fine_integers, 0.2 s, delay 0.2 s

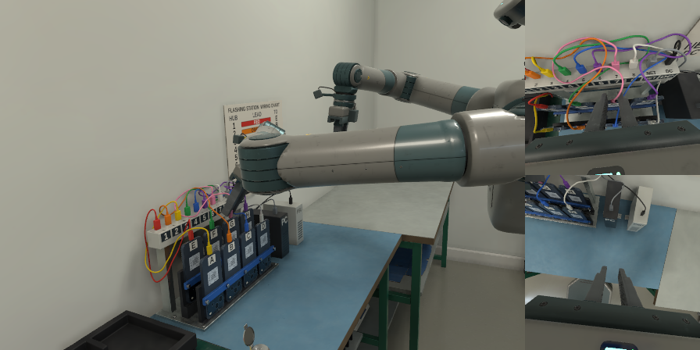R 551 -198 348, 14 1 -99, 0 -100 -1, 27. L 788 72 234, 56 3 -83, 5 -100 0, 23. Base. Camera 151 959 566, 49 -84 -21, -87 -49 -5
55142,-19772,34782,-31266,-37,-2181,2692,78803,7223,23361,-29910,-706,-9081,2293,0,0,0

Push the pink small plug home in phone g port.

55174,-19765,34743,-31260,-36,-2176,2692,77204,7165,26597,-29907,-710,-9074,2293,4,-10,1
